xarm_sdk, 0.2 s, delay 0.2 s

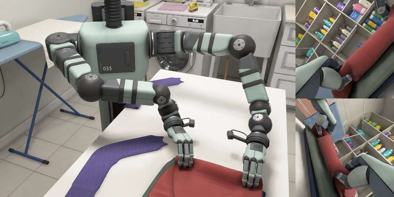R 537 190 57, 61 -3 -79, 79 16 60, 2, tips 20 35 103, 17 52 106, 3 47 105, -11 46 102. L 627 338 55, 54 -30 -78, -67 41 -62, 2, tips 18 -37 102, 17 -53 106, 3 -50 105, -11 -49 103. Base. Camera 1119 3 640, -86 10 -51, 13 99 -1
right.set_servo_cartesian([536.7, 190.3, 56.7, 142.9, 6.9, 96.2])
right.set_gripper_position(19)
right.move_thumb(20.0, 35.1, 102.8)
right.move_index(16.7, 51.6, 106.0)
right.move_middle(3.1, 47.5, 104.6)
right.move_ring(-10.9, 45.7, 102.0)
left.set_servo_cartesian([627.5, 338.1, 54.6, -141.6, 1.1, -120.6])
left.set_gripper_position(24)
left.move_thumb(18.2, -36.7, 101.8)
left.move_index(16.5, -52.7, 105.6)
left.move_middle(3.1, -50.4, 104.8)
left.move_ring(-10.8, -49.1, 102.6)
base.move(0.0, 0.0, 0.0)

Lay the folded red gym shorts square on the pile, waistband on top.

right.set_servo_cartesian([542.2, 190.0, 60.7, 142.9, 6.9, 96.2])
right.set_gripper_position(184)
right.move_thumb(9.5, 21.7, 104.4)
right.move_index(18.0, 53.7, 105.3)
right.move_middle(3.0, 53.6, 105.0)
right.move_ring(-10.9, 53.9, 102.0)
left.set_servo_cartesian([631.9, 335.1, 58.8, -141.7, 1.2, -120.6])
left.set_gripper_position(247)
left.move_thumb(10.2, -17.7, 105.0)
left.move_index(18.4, -56.4, 105.2)
left.move_middle(3.2, -55.3, 105.7)
left.move_ring(-10.8, -56.6, 102.1)
